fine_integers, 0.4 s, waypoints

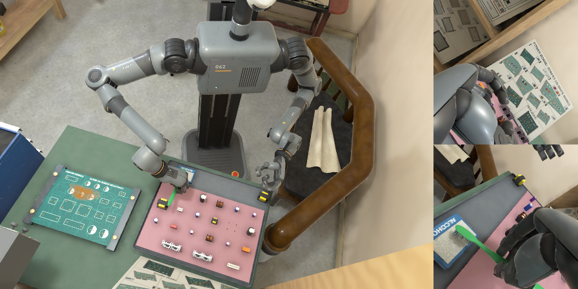R 434 -241 77, 7 -3 -100, 24 97 -1, 7, tips 17 34 123, 25 59 125, 6 57 125, -13 54 121. L 480 57 176, 25 -97 1, -95 -25 21, 12, tips 17 -27 107, 26 -66 109, 6 -44 75, -13 -40 67. Base. Camera 863 -225 1164, -48 13 -87, 11 99 8
43376,-24144,7675,3731,30436,-248,717,1702,3444,12327,2460,5924,12480,560,5699,12480,-1322,5428,12106,47989,5709,17646,14587,-8971,12464,1186,1745,-2664,10723,2572,-6617,10869,560,-4383,7472,-1312,-4045,6668,0,0,0

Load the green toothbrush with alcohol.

43412,-23876,5899,3731,30334,-156,0,1916,6344,11029,2361,4137,11761,560,4768,12064,-1328,4916,11873,47978,5699,17647,14585,-8972,12467,1233,1751,-2660,10724,2597,-6621,10865,560,-4375,7418,-1323,-3986,6621,11,1,2
